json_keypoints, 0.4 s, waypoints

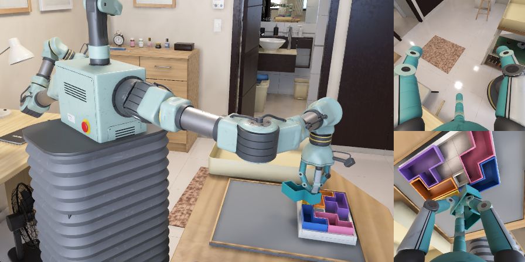R 379 -580 108, 0 1 -100, -94 35 0, 0, tips 0 -9 146, 6 4 146, -6 4 146. L 312 539 272, 75 -34 -56, -15 -92 35, 142, tips 0 82 147, 71 -41 147, -71 -41 147. Base. Camera -563 -1094 655, 63 69 -34, 74 -67 2
{"right": {"points": [378.9, -581.1, 227.8, 388.4, -583.9, 107.8, 369.7, -576.9, 107.8], "thumb": [0.0, -9.3, 146.3], "index": [5.6, 4.1, 146.1], "middle": [-5.8, 4.2, 145.9]}, "left": {"points": [221.5, 579.7, 339.5, 299.8, 464.3, 300.4, 324.4, 614.1, 243.5], "thumb": [0.0, 82.0, 146.6], "index": [71.1, -41.1, 146.5], "middle": [-71.1, -41.1, 146.5]}, "base": [0.0, 0.0, 0.000]}

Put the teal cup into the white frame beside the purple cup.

{"right": {"points": [410.8, -675.4, 223.2, 418.9, -685.1, 103.2, 403.1, -665.3, 103.2], "thumb": [0.0, 6.3, 137.4], "index": [-9.4, -7.7, 134.1], "middle": [10.2, -8.6, 133.9]}, "left": {"points": [221.7, 579.3, 339.5, 300.0, 464.0, 300.4, 324.6, 613.8, 243.6]}, "base": [-0.1, 0.0, 0.000]}
